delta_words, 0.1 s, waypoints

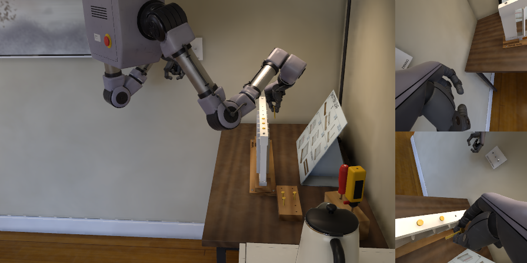R 282 573 1634, 14 98 16, -54 -6 84, 0, tips 15 38 125, 21 52 126, 5 44 68, -12 41 60, -27 39 54. L -130 547 2007, -13 99 -3, -80 -12 -58, 9, tips 15 -29 108, 22 -63 109, 5 -43 74, -11 -40 66, -27 -37 60. Base. Camera 853, -1 37 93, 100 3 0

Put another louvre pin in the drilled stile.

R left 22 up 20 away 41 tipnear 1 ccw 1 tipleft 1t502505498i500494498m500501499r500500500l500500499 L down 1 tipaway 0 open 1t500500500i500500500m500500499r500500499l500500499 B500500500
